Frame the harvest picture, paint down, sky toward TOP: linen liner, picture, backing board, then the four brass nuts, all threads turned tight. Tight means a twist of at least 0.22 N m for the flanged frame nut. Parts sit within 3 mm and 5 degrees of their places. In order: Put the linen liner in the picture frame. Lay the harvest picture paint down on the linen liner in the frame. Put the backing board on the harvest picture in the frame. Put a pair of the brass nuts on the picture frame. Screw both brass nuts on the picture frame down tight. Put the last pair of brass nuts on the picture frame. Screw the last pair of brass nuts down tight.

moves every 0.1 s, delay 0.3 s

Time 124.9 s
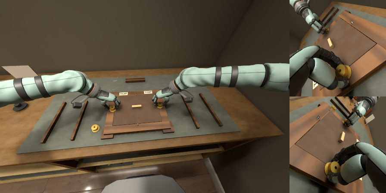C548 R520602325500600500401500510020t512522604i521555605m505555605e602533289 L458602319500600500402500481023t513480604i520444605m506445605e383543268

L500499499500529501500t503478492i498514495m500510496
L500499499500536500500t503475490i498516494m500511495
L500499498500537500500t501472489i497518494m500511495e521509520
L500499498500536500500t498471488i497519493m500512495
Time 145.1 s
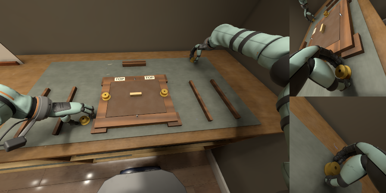C554 R578587388500600500489500599036t513515604i520563605m506563605e590532292 L443587283499600500419500441036t513485604i520436605m505437605e369523225

Rt499504500i500495500m500495500 Lt500496500i500505500m500505500
Rt499504500m500495500 Lt500496500i500505500m500505500
Rt500499500i500495500m499500500 Lt500501500i500505500m500501500
Rt500499500i500497500m500501500 Lt500497499i499501499m500502499
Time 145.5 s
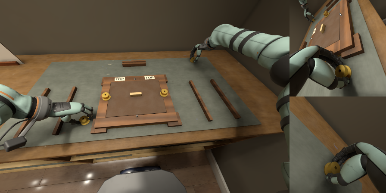C554 R578587388500600500489500599026t513519604i520558605m506557605e590532292 L443587283499600500419500441026t513481604i520442605m505443605e369523225

Rt501506499i500498500m500497499 Lt500491498i499502499m500503498
Rt501513497i499497499m500494498 Lt501485497i499504499m500506498
Rt501510498i499498499m500495499 L501499499t501486497i499505499
Rt500507499m500497499 Lt501487497i499507498m500507498
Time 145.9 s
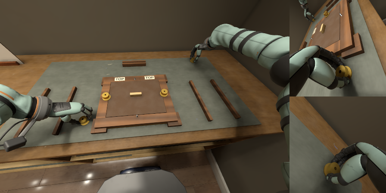C554 R578587388500600500489500599024t513518605i520554606m505557605e590532292 L443587283499600500419500441024t513481604i520445605m505445605e369523225

R500491498t500508499i500497499m500496499 L500495499t501487497
R500480498t500509498i500496499m500495498 L500489499
R492467494500495500500e497486498 L501479499t501489498i500506499m499506498
R479459486500486500500e501480495 L502471499t501491498i500504499m499505498
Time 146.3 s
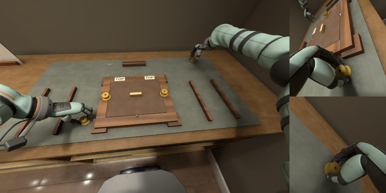C554 R578587388500600500489500599022t513521604i520555605m505556605e590532292 L443587283499600500419500441022t513479604i520445605m506445605e369523225

R466466477500476500500t501511498i499495499 L508469499500498500500t501490498i499505499
R454483471500468500500t501512497i499495498m500494498 L516473499500495500500t501488497
R456494473500469500500t501513496i499494498m500493497 L520481500500494500500t501487497i499506498m500506498
R467498480499477500500 L518491501500495500500t501486496i499507498e502508523
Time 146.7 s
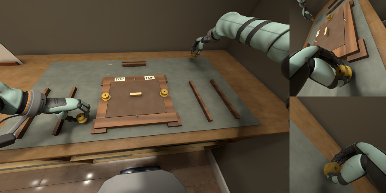C554 R574575386500600500480500598021t513521604i520555605m505555605e591526290 L443579283499600500419500441022t513479604i520445605m505445605e369521223

R474498484499482501500 L516497500500496500500e498528527
R475498484500483501500t501513497 L515498498500496499500e499543532
R476498484500483500500 L515497499501496499500e502553535
R475497484500483500500 L515496500501495500500e511567543
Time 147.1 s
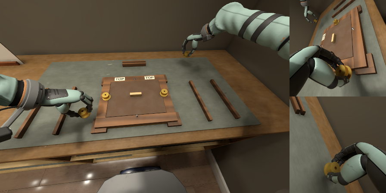C554 R556571375500600500439500579021t513521604i520554605m506555605e595525288 L451572284499600500424499435021t513479604i520445605m505445605e370525233

R473498483500482500500 L517497499500495500500e529586553
R473498483500481500500 L517497499499494500500e553599556
R473498483499481500500 L515498499499494501500e575596551
R473498483499481501500 L516498500501495501500e583574538
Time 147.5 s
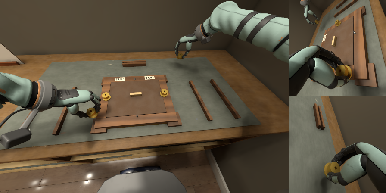C554 R545570368500600501421500561021t513521604i520554605m506555605e594526289 L458571284499600500429499430021t513479604i520445605m505445605e376554252

R474499483500482501500 L521497501503496499500e564541525
R508513514498506499500 L507511505495505496500e487495498 B499498499
R513508530 B499496499
Re506508500 L511521496487511490500e475488499 B500496500
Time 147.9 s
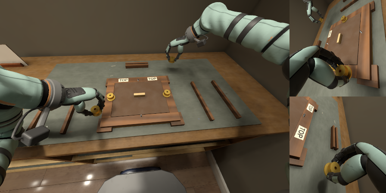C552 R532571365499600503407498536021t513521604i520554605m506555605e587532300 L457570291492599507440501420021t513479604i520445605m505445605e397584272

L519521489
Re506508501 Lt500487497 B499499502
L498509501497501498500 B500501500
hold
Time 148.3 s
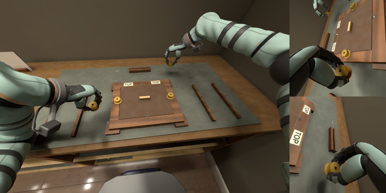C552 R535572368500600502410499544021t513521604i520554605m506555605e587529296 L451571295486598511444501417021t513479604i520445605m505445605e393584268

L499509501496501498500
L491503507500500499500e499496500 B500500500
Le497494498
hold
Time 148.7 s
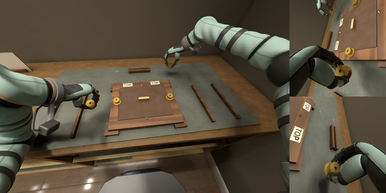C552 R535577368500600501410499544021t513521604i520554605m506555605e585532297 L450571295485598512444502417021t513479604i520445605m505445605e392584267

Le496491500
hold
L500498498
hold
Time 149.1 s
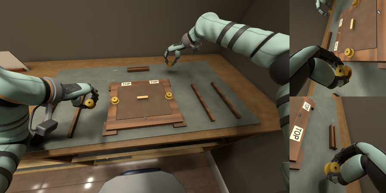C552 R534575367500600501410500544021t513521604i520554605m506555605e585530295 L450570295485598513444502417021t513479604i520445605m505445605e391582265

hold
L502498498500500500500e499501499
Le490491497
Le482484492
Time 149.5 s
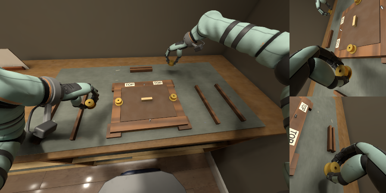C552 R536574366501600501410500544021t513521604i520554605m506555605e591529292 L452570294486598513444503417021t513479604i520445605m505445605e393578264

Le479478489
Le479474487
Le480471486
Rt502513497 Le482468485
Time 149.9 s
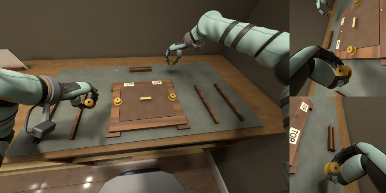C553 R536574366501600501410500544021t513521604i520554605m506555605e591529292 L452569293486598513444503417021t513479604i520445605m505445605e388572262

Le488478489
hold
L500501500
hold
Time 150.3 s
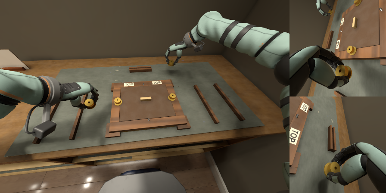C552 R536575366501600501410500544021t513521604i520554605m506555605e591530292 L452569294486598513444503417021t513479604i520445605m505445605e377554256

hold
R500501499 L500501499
R500502499 L500502499
Re493500502 Le502504496
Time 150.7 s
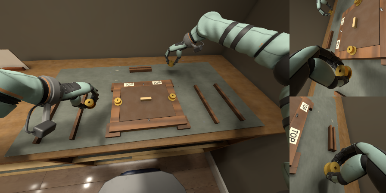C552 R536575366501600501410500544021t514521604i520554605m506555605e591530292 L452569294486598513444503417021t513479604i520445605m505445605e377554255

Re491496500 Le503503492
R500500498e490494500 Le504503490
Re489496500 Le504505489
R500501499e489496500 L501500499e505504490
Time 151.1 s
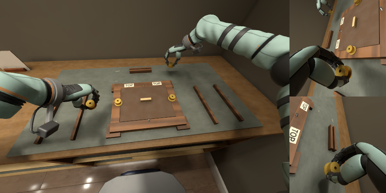C551 R536579368501600501410500544021t514521604i520554605m506555605e589532294 L451573296486598513444503417021t513479604i520445605m505445605e377558255

R500500499e490496500 Le504502491
Re492498500 L500500499e503502493
R500499499 L500499499e502502496
R500499499
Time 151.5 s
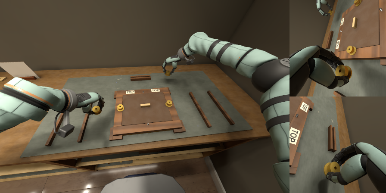C549 R535589374501600500410500544021t514521604i520554605m506555605e586539299 L451583301486598513444503417021t513479604i520445605m505445605e378568257

hold
hold
hold
hold
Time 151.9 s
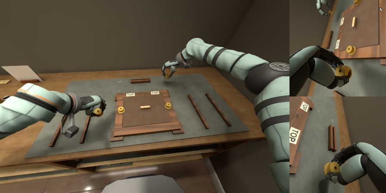C548 R535591375501600500410500544021t514521604i520554605m506555605e585540300 L451585302486598512444503417021t513479604i520445605m505445605e378570256

Le496490499
Le491471498
Le489459496
Le491457495
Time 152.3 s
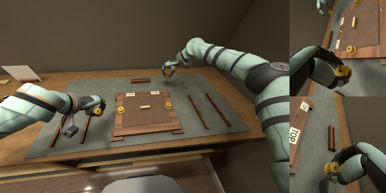C548 R535591375501600500410500544021t514521604i520554605m506555605e585540299 L451585302486598512444503417021t513479604i520445605m505445605e377568256

Le496460496
Le498462496
Le501465497
Le502473498
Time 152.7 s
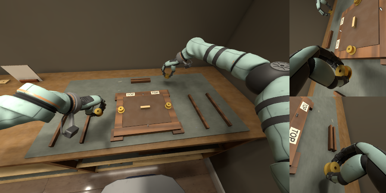C548 R535591375501600500410500544021t514521604i520554605m506555605e585540299 L451585302486598513444503417021t513479604i520445605m505445605e374549254

Rt500513496m499494498
hold
hold
B500499501
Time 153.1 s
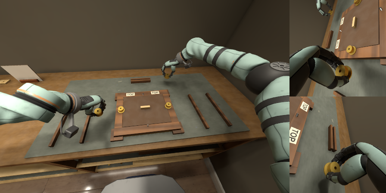C549 R535591375501600500410500544021t514521604i520554605m506555605e585540299 L451585302486598513444503417021t513479604i520445605m505445605e373538253

B498490503
B496476506
B494466509
B494467508
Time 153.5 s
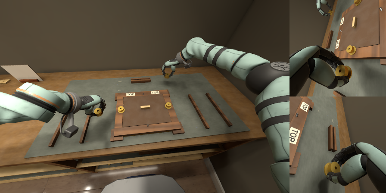C549 R536590375501600500410501544020t513522604i520554605m505555605e587540299 L451585302487598512444503417021t513479604i520445605m505445605e375538252

B496479505
hold
hold
hold
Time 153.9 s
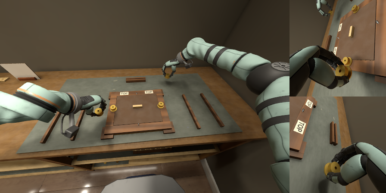C548 R534591375499600501410499544021t513522604i520554605m505555605e582540300 L450584302485598513444502417021t513479604i520445605m505445605e370538253

R500498498
hold
hold
hold
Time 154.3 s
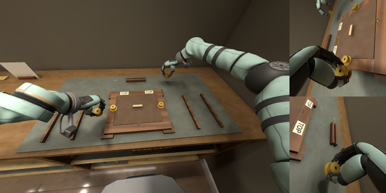C549 R536590375501600500410501544021t513522604i520554605m505555605e587540299 L451585302487598512444503417021t513479604i520445605m505445605e375538252

hold
hold
R490498493500494500500 L507500503499497498500
R480499486500486500500e490511505 L518502507498494495500
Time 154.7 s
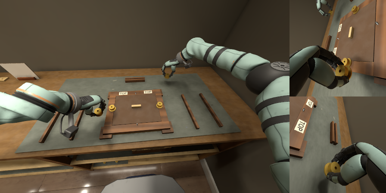C549 R535591375501600500410500544021t513522604i520554605m505555605e585540299 L451585302486598513444503417021t513479604i520445605m505445605e373538253

R468501480500477500500e483517507 L530505512497490492500
R458501475500471500500e475518509 L538507514497485490500
R452500472500468500500e467518510 L542508507497479491500
R451500470500467500500e461518510 L543508497497474493500
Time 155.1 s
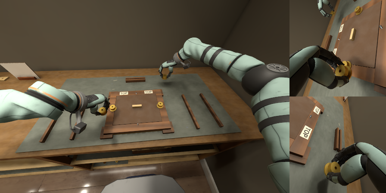C548 R527591370501600501403501525021t513522604i520554605m505555605e582543301 L458587305492599509452504412021t513479604i520445605m505445605e378541261

R452500470499467500500e454515507 L541506487498472496500
R453500470499468500500e448513506 L537504481498471499500
R456500472500470500500e446510502 L533503480499472500500
R460500475500473500500e445508498 L529503482499475500500
